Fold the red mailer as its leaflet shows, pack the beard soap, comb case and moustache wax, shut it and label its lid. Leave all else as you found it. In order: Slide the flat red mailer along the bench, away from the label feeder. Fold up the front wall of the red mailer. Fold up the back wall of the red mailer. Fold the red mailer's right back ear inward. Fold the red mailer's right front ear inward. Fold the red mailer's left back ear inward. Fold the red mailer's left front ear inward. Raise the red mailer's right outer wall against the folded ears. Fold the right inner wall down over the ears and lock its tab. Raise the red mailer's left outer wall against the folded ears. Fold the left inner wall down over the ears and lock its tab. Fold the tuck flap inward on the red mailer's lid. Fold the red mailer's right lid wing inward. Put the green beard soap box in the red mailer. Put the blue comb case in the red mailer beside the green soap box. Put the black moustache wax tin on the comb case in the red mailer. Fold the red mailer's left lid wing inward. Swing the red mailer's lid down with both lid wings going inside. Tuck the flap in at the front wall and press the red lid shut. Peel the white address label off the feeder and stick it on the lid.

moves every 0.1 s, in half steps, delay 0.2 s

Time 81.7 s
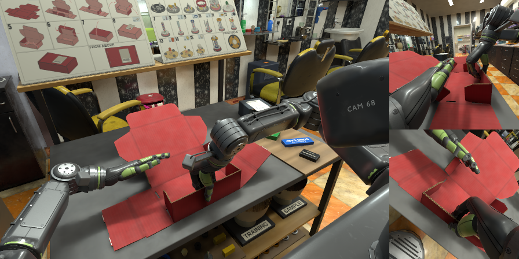C529 R506616363511598482440521577000t515538624i521551624m505550623r487548621l472551610e584566389 L469615368569571490448540425030t556396574i527357597m505346602r483355597l460377585e430592283

L517518466522504514500e493524456
L517524468524504516500l499501501
L515528470524504516500
L514532476524504516500l499500501
L512538481526504517500l499502502
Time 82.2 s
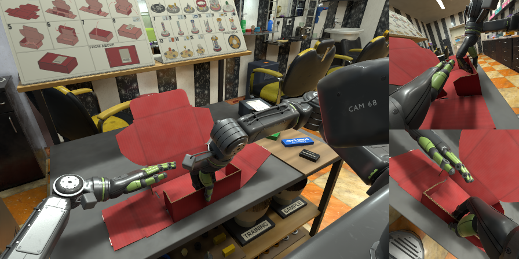C529 R506616363511598482440521577000t515538624i521552624m505550624r487548621l472551610e584566389 L473620361562579501442547433030t556396574i527357597m505346602r483355597l460376583e429598274

L508542483526504517500l499503503
Rt502530486i500492496m500495497 L507538487520504514500l499504504
L505526493509504507500
hold
L504514498
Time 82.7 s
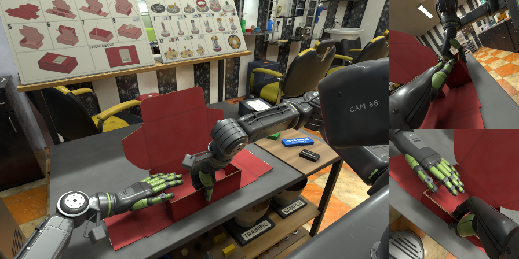C529 R506616363511598482440521577000t515539624i521552624m504550624r487548621l472551610e584566389 L475627358550585520433552447029t555395573i527357597m505346602r483355597l459376583e429601265

Ri499493497r501496498
R502506502504500502500t501520492i499495498m500497498r501497499 Lt502502502l501502503
R502498496515498511500t500505499i500499500m500499500r500499500
R503490490526496515500t500498500i500501500m500501500r500501500l500502500 Lt502502503
R505484487524494514500t500496500i501503500m500503500r500504500l500504500
R505470489517494510500t500493500i500507500m500507500r500505499l500509500 Lt501502503l500503504
